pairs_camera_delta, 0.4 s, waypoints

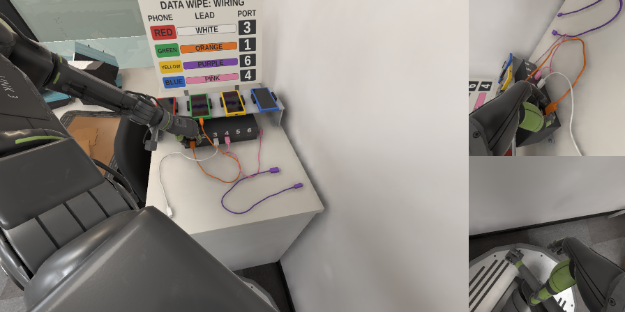R 190 802 663, -39 18 90, 71 68 17, 96, tips 15 -12 123, 21 106 124, 4 106 125, -13 107 122, -28 104 102. L -162 -48 705, -6 40 91, -98 13 -12, 6, tips 17 -36 123, 16 -68 125, 7 -45 62, -10 -43 56, -22 -42 51. Base. Head 37 50. Camera 1434, 0 -64 -77

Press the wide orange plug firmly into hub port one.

R: rotation rx=+0.1 ry=+0.0 rz=+0.0 thumb thumb_x=+0 thumb_y=+0 thumb_z=+0 index index_x=+0 index_y=+0 index_z=+0 ring ring_x=+0 ring_y=+0 ring_z=+0 | L: position x=-1 y=+1 z=+0 rotation rx=+0.0 ry=-0.3 rz=+0.0 grip=+17 thumb thumb_x=-2 thumb_y=+13 thumb_z=+1 index index_x=-1 index_y=-6 index_z=+0 middle middle_x=+0 middle_y=+0 middle_z=+9 ring ring_x=+0 ring_y=+2 ring_z=+6 little little_x=+1 little_y=+2 little_z=+7 | base forward=+0 left=+0 turn_left=+0.0
